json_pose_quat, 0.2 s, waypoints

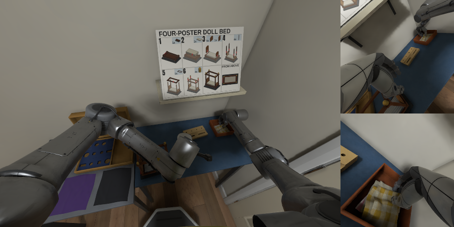R 719 -484 31, -6 -8 -99, 99 11 -7, 14, tips 16 35 134, 26 65 135, 7 65 135, -11 43 72. L 415 -104 233, 0 0 -100, -98 20 0, 32, tips 15 -27 134, 25 -75 135, 7 -75 135, -11 -43 72. Base. Head -4 45. Camera 138 -8 783, 70 -5 -71, -7 -100 0
{"right": {"position": [0.719, -0.484, 0.031], "rotation": [0.006, 0.665, 0.745, -0.051], "gripper": 0.014, "thumb": [0.016, 0.035, 0.134], "index": [0.026, 0.065, 0.135], "middle": [0.007, 0.065, 0.135], "ring": [-0.011, 0.043, 0.072]}, "left": {"position": [0.415, -0.104, 0.233], "rotation": [0.000, 0.634, -0.773, 0.001], "gripper": 0.032, "thumb": [0.015, -0.027, 0.134], "index": [0.025, -0.075, 0.135], "middle": [0.007, -0.075, 0.135], "ring": [-0.011, -0.043, 0.072]}, "base": [0.000, 0.000, 0.000], "head": [-0.069, 0.785]}

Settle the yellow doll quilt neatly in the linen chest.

{"right": {"position": [0.718, -0.484, 0.027], "gripper": 0.004, "thumb": [0.016, 0.042, 0.132], "index": [0.025, 0.061, 0.134], "middle": [0.007, 0.061, 0.133], "ring": [-0.011, 0.043, 0.069]}, "left": {"index": [0.025, -0.074, 0.135], "ring": [-0.011, -0.043, 0.071]}, "base": [0.000, 0.000, -0.001]}
